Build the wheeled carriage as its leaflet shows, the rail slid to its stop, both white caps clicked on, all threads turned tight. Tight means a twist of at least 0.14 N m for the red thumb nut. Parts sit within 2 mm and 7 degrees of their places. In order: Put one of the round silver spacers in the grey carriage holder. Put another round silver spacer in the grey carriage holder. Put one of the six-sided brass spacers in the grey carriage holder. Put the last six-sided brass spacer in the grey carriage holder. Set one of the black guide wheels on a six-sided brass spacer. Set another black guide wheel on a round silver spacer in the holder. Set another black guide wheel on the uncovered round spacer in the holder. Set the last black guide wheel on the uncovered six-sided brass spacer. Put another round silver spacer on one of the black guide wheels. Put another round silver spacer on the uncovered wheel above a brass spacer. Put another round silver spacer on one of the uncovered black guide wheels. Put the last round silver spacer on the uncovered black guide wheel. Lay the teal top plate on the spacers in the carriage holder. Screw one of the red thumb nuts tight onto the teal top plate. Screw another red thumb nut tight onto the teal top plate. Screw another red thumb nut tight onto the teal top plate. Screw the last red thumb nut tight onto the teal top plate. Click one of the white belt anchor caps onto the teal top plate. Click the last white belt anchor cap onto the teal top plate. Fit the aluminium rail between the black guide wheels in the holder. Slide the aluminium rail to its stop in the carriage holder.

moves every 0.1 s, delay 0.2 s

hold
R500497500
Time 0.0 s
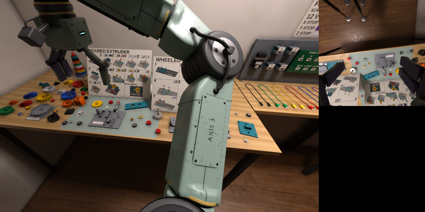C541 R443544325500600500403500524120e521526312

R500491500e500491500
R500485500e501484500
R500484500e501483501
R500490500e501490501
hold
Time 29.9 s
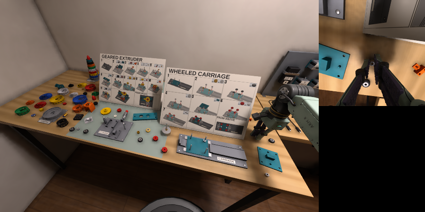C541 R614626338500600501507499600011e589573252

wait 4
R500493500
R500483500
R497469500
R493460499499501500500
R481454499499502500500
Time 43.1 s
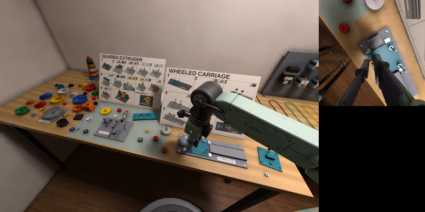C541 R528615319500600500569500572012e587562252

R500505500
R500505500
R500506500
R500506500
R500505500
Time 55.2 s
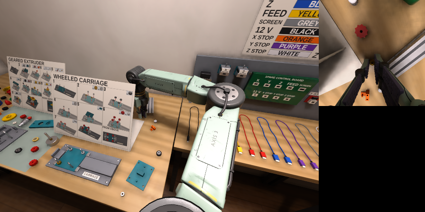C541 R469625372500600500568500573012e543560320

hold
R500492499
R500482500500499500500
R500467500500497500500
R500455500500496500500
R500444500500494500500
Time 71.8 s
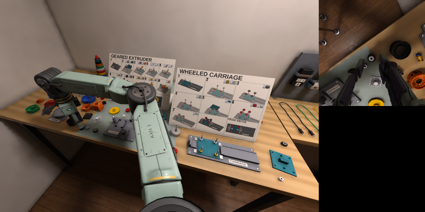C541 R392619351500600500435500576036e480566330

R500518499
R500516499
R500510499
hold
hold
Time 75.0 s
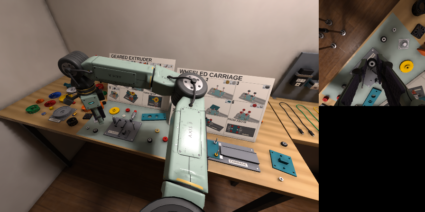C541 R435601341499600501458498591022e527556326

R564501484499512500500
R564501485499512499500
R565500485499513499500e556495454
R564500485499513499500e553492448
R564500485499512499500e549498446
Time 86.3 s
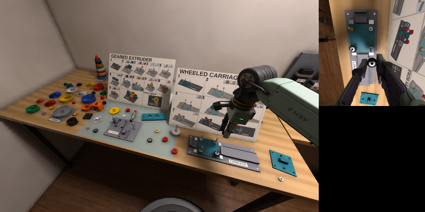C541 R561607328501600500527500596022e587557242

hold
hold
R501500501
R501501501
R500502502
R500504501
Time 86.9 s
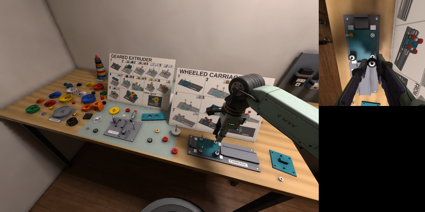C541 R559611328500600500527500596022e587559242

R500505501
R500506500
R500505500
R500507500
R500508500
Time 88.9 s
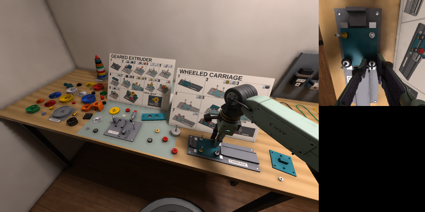C541 R559621328500600500527500596022e588563242

hold
R500499500
R500492500
R500483500500500500506
R498469500500499500500
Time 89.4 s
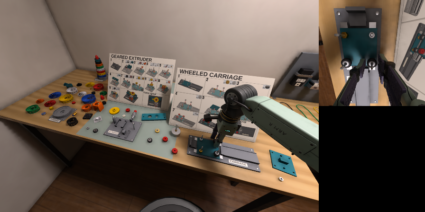C541 R559621328500600500527500596031e588562242

R492459501
R473461504500497500500
R454471507500496500500
R441485508500495500500
R438494509500495500500
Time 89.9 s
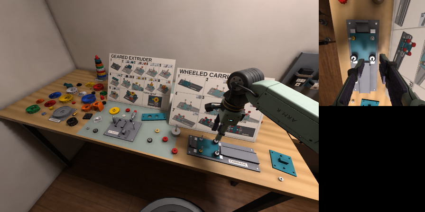C541 R552604329500600500524500597037e585553247

R436499509500494500500
R435500509500494501500
R436500509500494501500e485494548
R435500509500493501500e483504555
R435500509500493501500e478503556
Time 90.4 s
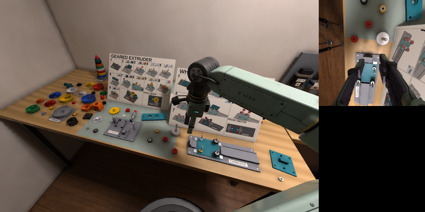C541 R520601333500600500514500599037e579547269

R436500509500493501500e472497552
R436500509500493500500e469504555
R436500509500492500500e463509557
R437501509500492501500
R436500508500492501500
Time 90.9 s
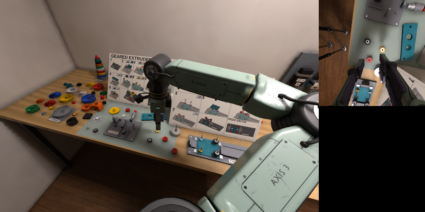C541 R487601338501600500502500600037e564549298

R436500508501493501500
R436500509501493500500
R436500510501493500500
R436500509500493501500
R437500509500494501500
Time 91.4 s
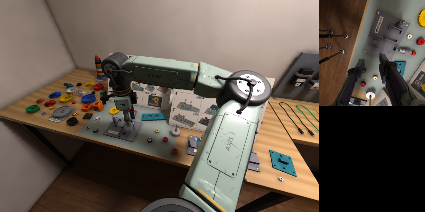C541 R454601342501600500488500599037e537546318

R437501509501495501500
R438508509501495501500
R444518509501495501500
R458531507501496501500
R472539505501497501500
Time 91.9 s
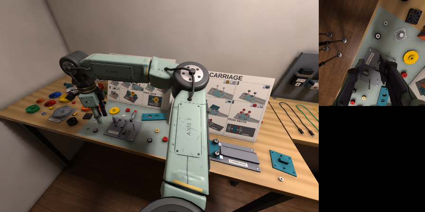C541 R422603346501600500478501598037e507549327

R487536503
R496525503
R500512502
hold
R501501500
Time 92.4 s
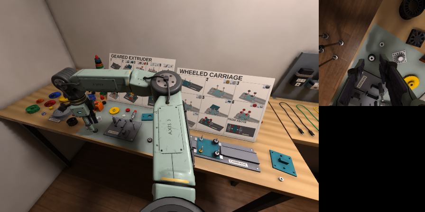C541 R411618348500600500475500597037e500556330

hold
R500501500
R500506500
R501513499
R501517499
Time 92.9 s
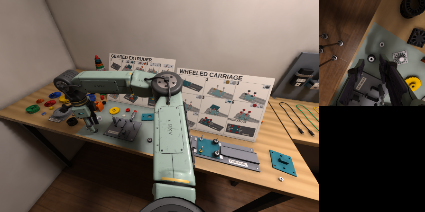C541 R412619348500600500475499597037e501556330

R500516500
R500510500
hold
R500500500
R500500500500499500481
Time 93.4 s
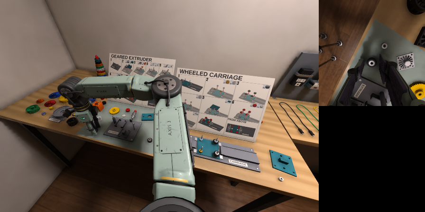C541 R412626347500600500475500597037e501559331

hold
hold
hold
hold
hold
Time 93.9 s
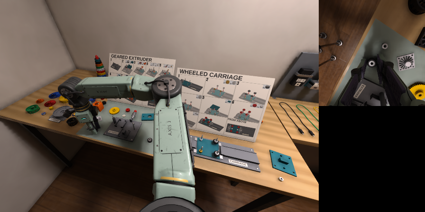C541 R412626347500600500474500597023e501559331

R500500500500500500493
R500500500500500500504
hold
hold
hold
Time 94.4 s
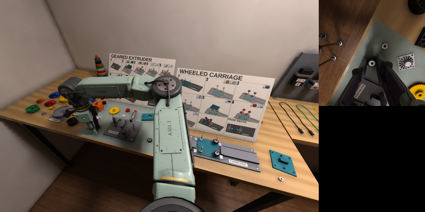C541 R412626347500600500474500597022e501559331

hold
R500491500
R501481500500501500500
R504465499500502500500
R510454498500503500500
R525451497500504500500
R541457495500505499500
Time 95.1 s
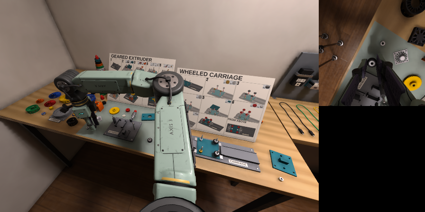C541 R414613347499600501476499597022e503553329

R555472494499506499500
R562488493499507500500e558496485
R568498492499508500500e564513486
R567501492499508499500e561517483
R566501492499508499500
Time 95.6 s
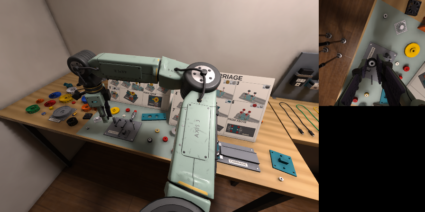C541 R441601344499600501487499599022e529548322

R567501492499508499500
R567501492499508499500
R568501492499508499500e553501456
R569501491499509500500e549500451
R568500491500509500500e545505450
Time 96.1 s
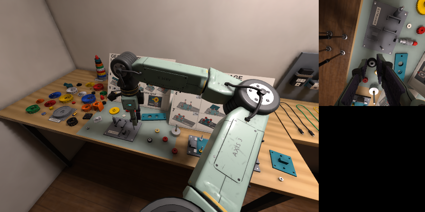C541 R475601340500600501502499600022e558552305

R568500492500508499500e541510450
R567501492499507499500e535512450
R567501492499507499500
R567501492500507499500e525510449
R567502493500507499500e521505447
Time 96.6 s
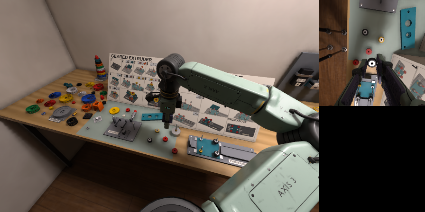C541 R510600336499600500516500599022e578556279

R566504492500506500500e514496447
R559512493500505500500e509495453
R547520494500504499500e507503465
R528524497e505509481
R513521499
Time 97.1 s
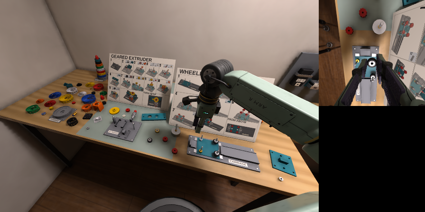C541 R541605332499600500526500597022e586558255

R503512500
R501505500500500500500
hold
hold
R499500500
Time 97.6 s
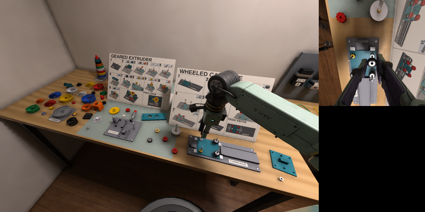C541 R544611332500600500526500597022e587560253

R499501501
R499502501
R499503501
R499504500
R500505500
R500506500
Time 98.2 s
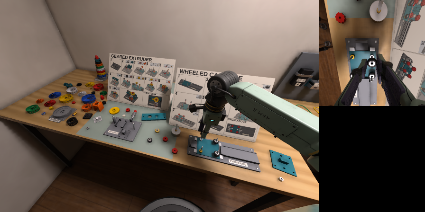C541 R544612332500600500526500597022e587561253

R500506500
R500506500
R500506500
R500506500
R500505500
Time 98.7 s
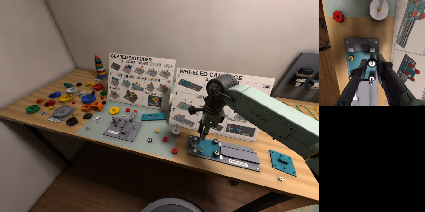C541 R544615332500600500526500597023e587562253

R500505500
R500506500
R500506500
R500505500
R499505500
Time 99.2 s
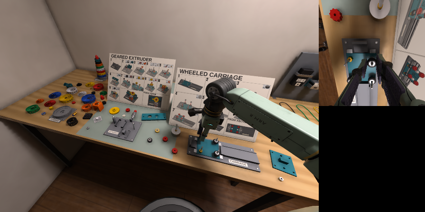C541 R544618332500600500526500597022e588564253

R499505500
R500506501
hold
hold
hold
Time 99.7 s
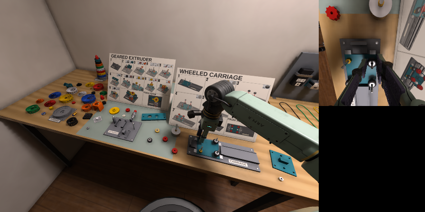C541 R544620332500600500526500597023e588565253

R499501500500500500510
R499501500500500500508
hold
hold
R501495500
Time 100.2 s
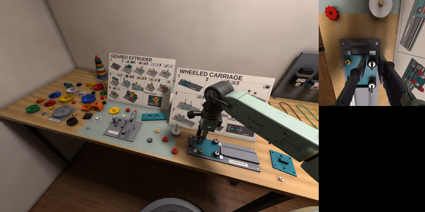C541 R544621332500600500526500597031e588565253

R501487500
R498474500500500500506
R494460500
R479458500
R458467501
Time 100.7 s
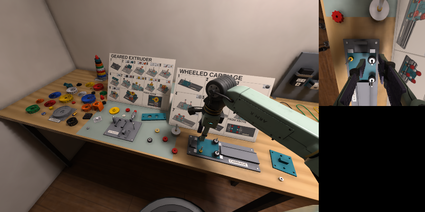C541 R543611332500600500526500597035e587560254

R442482502
R434492502
R434498502
R433500502
R433504502e477501554
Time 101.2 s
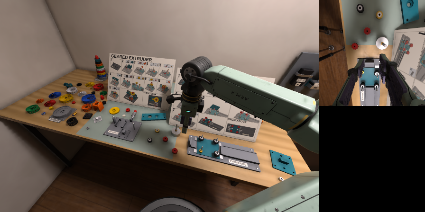C541 R515601333501600500526499597037e580549270

R434511502e474507556
R444523502e475508548
R461535501
R477539500
R489533500
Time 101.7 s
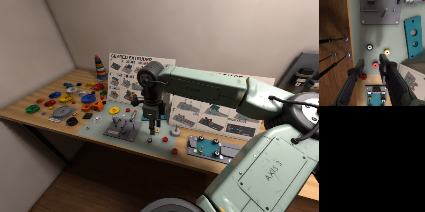C541 R486610334501600500526500597037e567550295

R497520500
R500508500
R501502500
hold
hold
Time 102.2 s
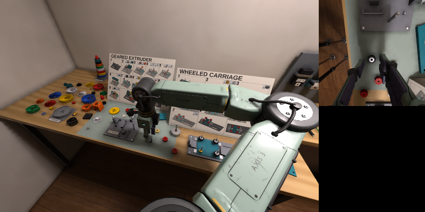C541 R483619333500600500526500597037e566553298

R501506500
R501513500
R501517499
R501516499
R501510500
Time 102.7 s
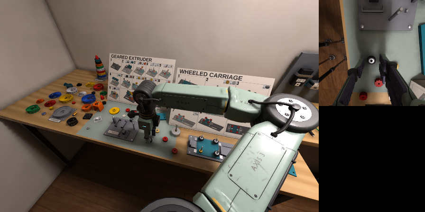C541 R483623333500600500526500597037e566555298

hold
hold
R500500500500500500481
hold
hold
hold
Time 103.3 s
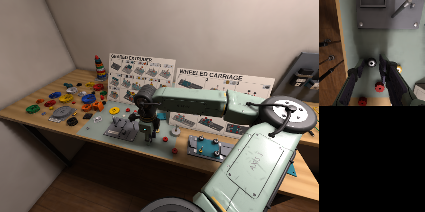C541 R483626333500600500526500597034e566556299

hold
hold
R500500500500500500493
hold
R500500500500500500504
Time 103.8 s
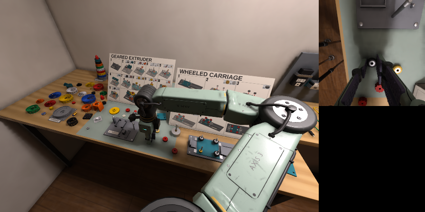C541 R483626333500600500526500597023e566556299

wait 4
R500492500
R500482500
R503467499
R509458498
R521453494
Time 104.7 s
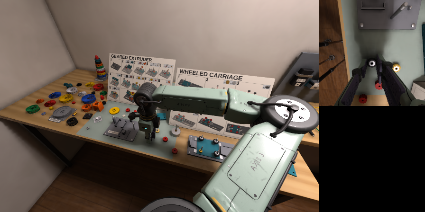C541 R483621333500600500526500597023e567553297

R534456490
R548471486
R558486484
R563496482
R563500482
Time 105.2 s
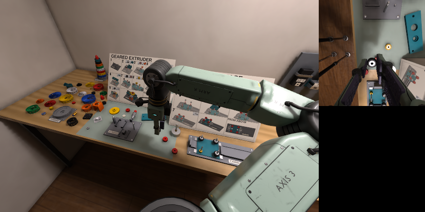C541 R499601329500600501526499597023e577550277

R563502482
R560505483e512508441
R553514485e507505447
R542522488
R526524492
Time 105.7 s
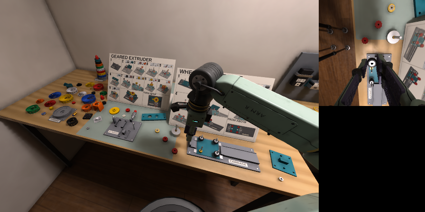C541 R531602320499600500526500597023e587558248

R512521496
R503512499
hold
hold
hold
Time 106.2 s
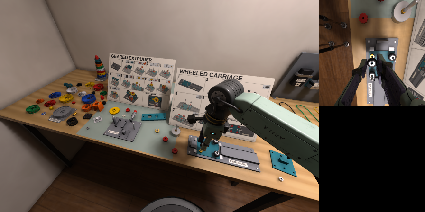C541 R540611317500600500526500597023e588563242

hold
R500501501
R500503501
R500504501
R500505500
R500505500
R500506500
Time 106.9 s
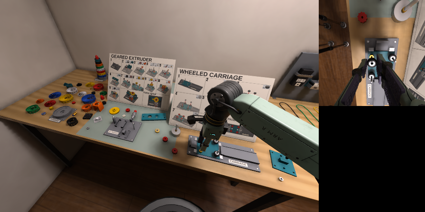C541 R540613318500600500526500597023e588564242

R500506500
R500505500
R500505500
R500506500
R500506500
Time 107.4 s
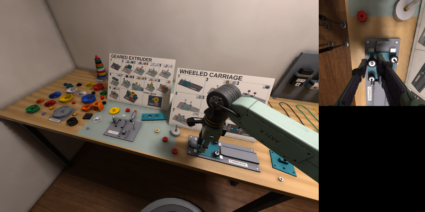C541 R540616318500600500526500597023e588565242

R500505500
R500505500
R500505500
R500506500
R500505500
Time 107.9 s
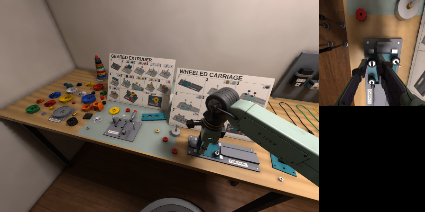C541 R540618318500600500526500597023e589566242

R500505500
R500504500
hold
hold
R500501500500500500510
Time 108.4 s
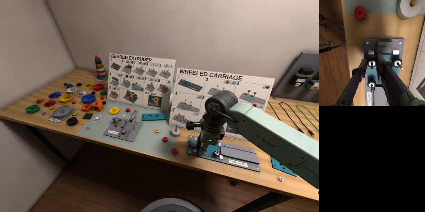C541 R540621318500600500526500597023e589567242

R500501500500500500508
hold
hold
R500498500
R500491500
R500482500500500500494
